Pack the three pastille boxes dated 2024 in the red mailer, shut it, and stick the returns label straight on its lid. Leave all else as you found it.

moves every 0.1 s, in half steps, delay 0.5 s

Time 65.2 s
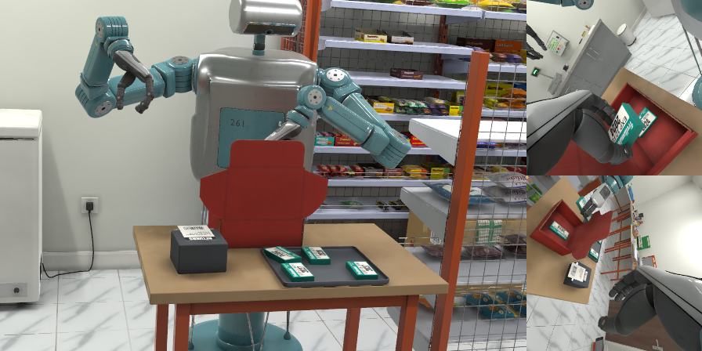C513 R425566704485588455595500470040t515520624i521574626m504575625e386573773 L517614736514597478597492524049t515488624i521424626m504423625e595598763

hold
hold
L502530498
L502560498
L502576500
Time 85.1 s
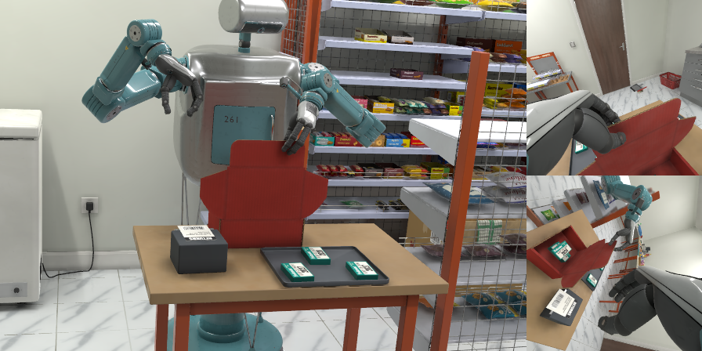C513 R456566703501588453600500503040t515520624i521574626m504575625e396573756 L525588719453587483473504596014t515467624i521439625m504438625e585585796

Lt500496500i500506500m500505500
Lt500496500i500506500m500505500
Lt500498500i500502500m500502500
Lt500495498i499503498m500501499
Lt501491497i499506497m500501498
Lt501488495i499506497m500502498
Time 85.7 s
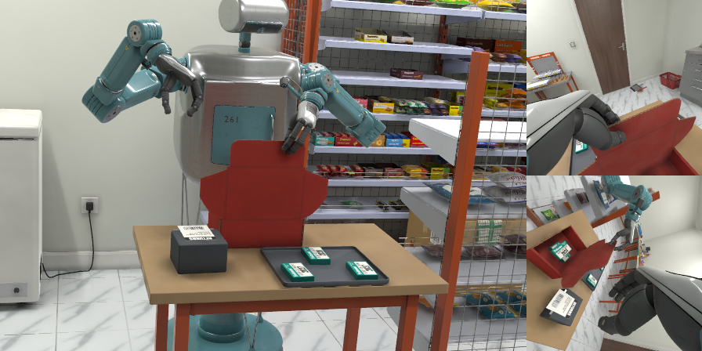C513 R456566703501588453600500503040t515520624i521574626m504575625e396573756 L525588719453587483473504596003t515463624i521445626m504445626e585585796

Li500504498
L500500502498500500500t501488496i500504498
L497502510484500495500i500504498
L495504520469500490500i500504498
L492506527461500489500
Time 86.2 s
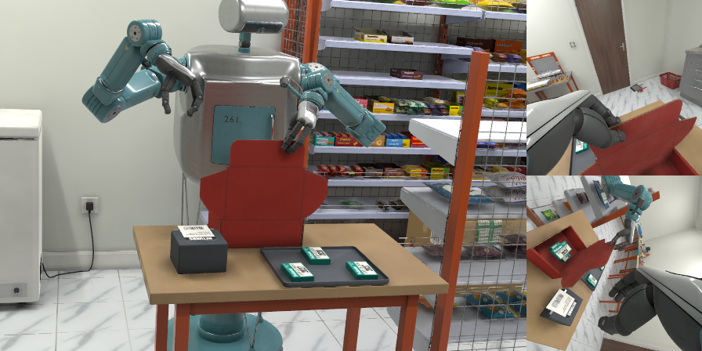C513 R456566703501588453600500503040t515520624i521574626m504575625e396573756 L525588719453587483473504596000t515462625i521449626m504448624e585585796

L492508527459500489500
L492512527457500487500
L492516526457500487500e515542543
L492518526457500487500
L492522524457500487500
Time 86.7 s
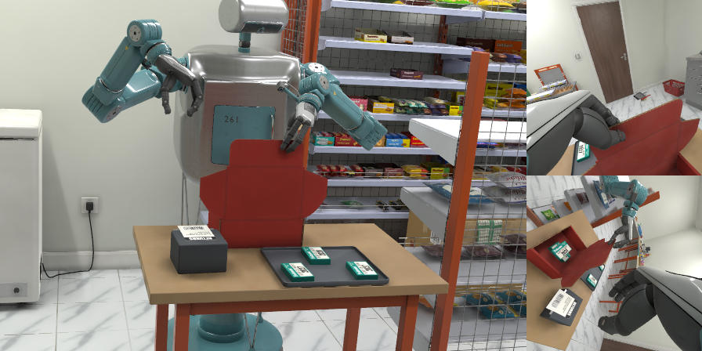C513 R456566704501588453600500503040t515520624i521574626m504575625e396573756 L524588722457584467473523594000t515463624i521449626m504448624e588590801

L493526520457500487500
L495530518459500487500
L495532518459500487500
L495534516457500487500
L495534512457500487500e478550561
